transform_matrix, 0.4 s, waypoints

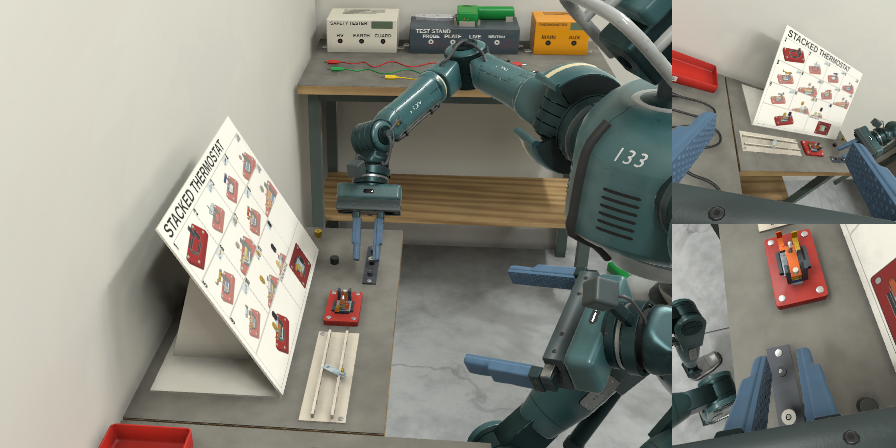R 391 -261 44, 23 56 -79, 93 -38 1, 23. L 414 292 269, 60 -77 -23, -67 -64 37, 110. Base. Camera 757 943 754, -22 -86 -46, -96 26 -2
right matrix: 0.295 0.927 0.233 0.391 0.737 -0.375 0.562 -0.261 0.608 0.006 -0.794 0.044; gripper: 0.023
left matrix: 0.434 -0.675 0.598 0.414 0.069 -0.636 -0.768 0.292 0.898 0.374 -0.229 0.269; gripper: 0.110
base: 0.000 0.000 0.000

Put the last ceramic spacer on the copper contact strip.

right matrix: 0.286 0.927 0.243 0.370 0.714 -0.375 0.591 -0.291 0.639 0.005 -0.769 0.041; gripper: 0.026
left matrix: 0.434 -0.674 0.598 0.414 0.069 -0.637 -0.768 0.292 0.898 0.374 -0.230 0.269
